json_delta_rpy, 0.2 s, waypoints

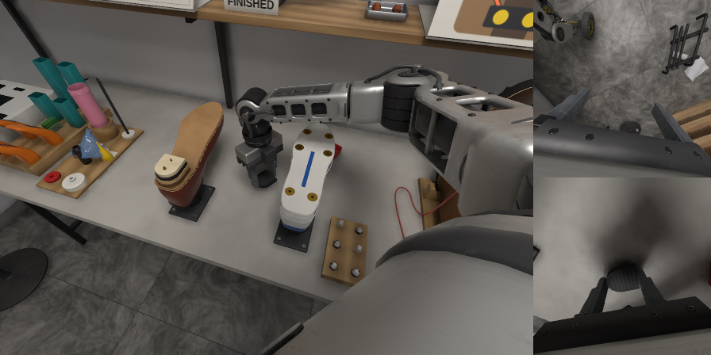R 464 -251 809, -15 -2 -99, 15 -99 0, 51. L 199 538 918, 0 0 -100, 0 100 0, 110. Base. Head -32 50. Camera 105 -40 1310, 54 -33 -77, -52 -85 0

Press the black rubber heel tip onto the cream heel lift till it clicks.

{"right": {"position": {"x": 1.7, "y": -1.0, "z": 16.0}, "rotation": {"roll": 0.1, "pitch": 0.0, "yaw": -0.3}, "grip": 0.38}, "left": {"position": {"x": 0.0, "y": 0.1, "z": 0.0}}, "base": {"forward": 0.1, "left": -0.2, "turn_left": 0.0}, "head": {"pan": 0.9, "tilt": -0.2}}
